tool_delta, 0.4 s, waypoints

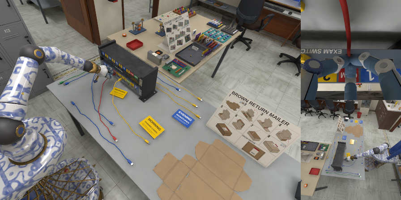R -237 857 957, 47 71 53, -42 -35 84, 0, tips 0 -10 145, 8 2 145, -4 2 144. Base. Camera 944, 6 77 64, 100 -8 0

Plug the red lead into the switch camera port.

R498501506499499500500t500497500i500503499m495503501 B500500500
